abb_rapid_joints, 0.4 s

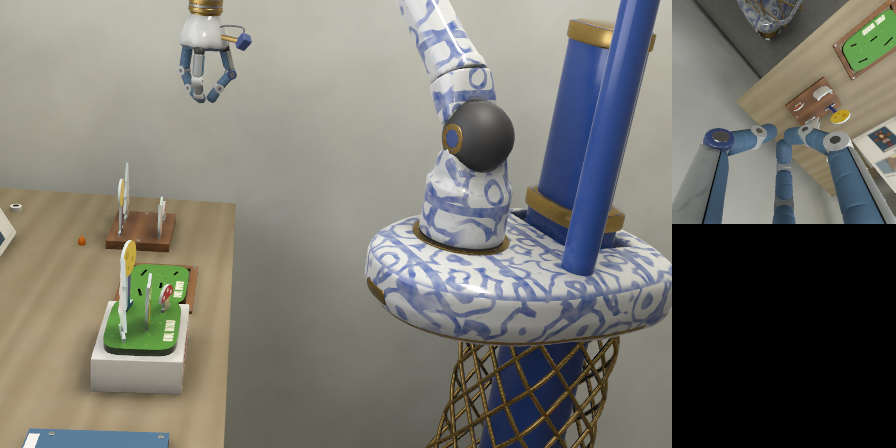R joints -98 -39 -125 77 -32 79 -31, 394 -395 260, -1 0 -100, 100 4 -1, 8, tips 0 -18 143, 8 4 141, -8 4 142. Torso joints 536. Camera 815 1051 622, -42 -83 -36, -91 41 11
MoveAbsJ [-97.6,-39.5,-125.5,77.4,-32.1,79.2,-30.8], vmax, fine, tool0;
g_MoveTo 7.6;
Set_thumb [0.0,-17.8,143.3];
Set_index [7.6,4.5,141.5];
Set_middle [-7.6,4.4,141.5];
Set_torso [536.4];

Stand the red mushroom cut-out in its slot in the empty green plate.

MoveAbsJ [-104.6,-53.5,-125.9,73.8,-43.5,73.4,-5.7], vmax, fine, tool0;
g_MoveTo 26.4;
Set_thumb [0.0,-21.8,146.2];
Set_index [18.6,10.4,146.5];
Set_middle [-18.6,10.4,146.5];
